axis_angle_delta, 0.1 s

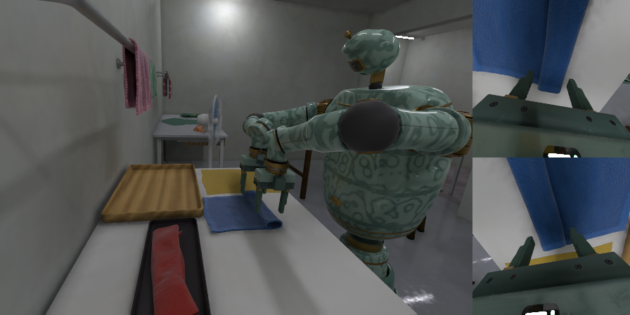R 431 -86 48, 6 1 -100, 100 0 6, 69. L 424 59 47, 6 -1 -100, -100 -1 -6, 66. Base. Camera 693 702 386, -23 -94 -26, -97 22 6

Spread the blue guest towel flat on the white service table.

right position: 0.0 -0.4 -1.2; rotation: 0.67 0.74 0.08 0.6
left position: -0.1 0.3 -1.1; rotation: 0.47 0.88 0.00 0.7
base: 0.0 0.0 0.0
